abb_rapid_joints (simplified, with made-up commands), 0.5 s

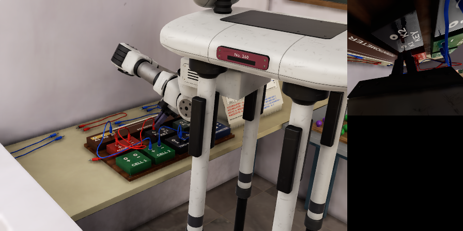R joints 2 104 117 111 90 102 6, 592 -216 881, 28 61 -74, -91 42 0, 11. Torso joints 672. Base. Camera -440 1020 1676, 55 -72 -42, -79 -61 3
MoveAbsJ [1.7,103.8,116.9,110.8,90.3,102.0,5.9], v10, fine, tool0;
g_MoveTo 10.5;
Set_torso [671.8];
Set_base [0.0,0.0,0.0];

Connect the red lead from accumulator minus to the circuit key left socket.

MoveAbsJ [2.4,102.0,118.7,109.6,91.8,101.0,5.6], v30, fine, tool0;
g_MoveTo 0.1;
